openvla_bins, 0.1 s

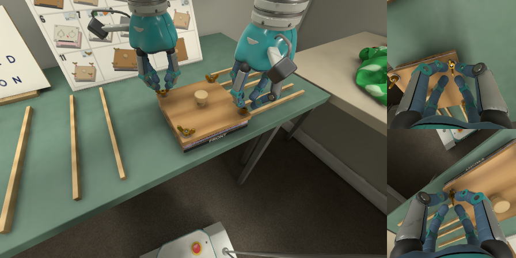R 106 -60 302, 0 64 77, -60 -61 51, 20, tips 0 -17 123, 16 0 123, 0 17 123, -16 0 123. L -69 -105 341, 0 64 77, -82 -44 37, 20, tips 0 17 123, 16 0 123, 0 -16 123, -17 0 123. Base. Head -20 50. Camera 1073, 0 -64 -77

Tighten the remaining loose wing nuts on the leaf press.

128 128 128 128 124 124 41 128 128 128 128 128 128 128 128 128 128 128 128 128 127 128 128 124 124 39 128 128 128 128 128 128 128 128 128 128 128 128 128 128 128 128 128
